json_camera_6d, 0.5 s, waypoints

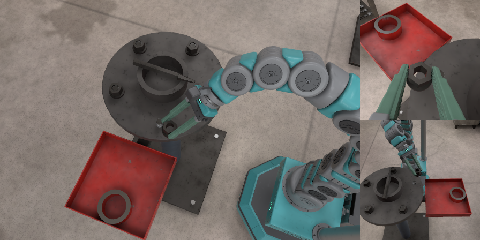R -27 19 789, -68 52 52, -37 -86 36, 37. Camera 1666, -1 -38 -92
{"arm": {"position": [-0.027, 0.019, 0.789], "rotation": [-0.630, -0.051, -0.775, -0.373, -0.856, 0.359], "gripper": 0.037}}

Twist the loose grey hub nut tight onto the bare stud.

{"arm": {"position": [-0.059, -0.006, 0.808], "rotation": [-0.626, -0.052, -0.778, -0.372, -0.857, 0.356], "gripper": 0.000}}
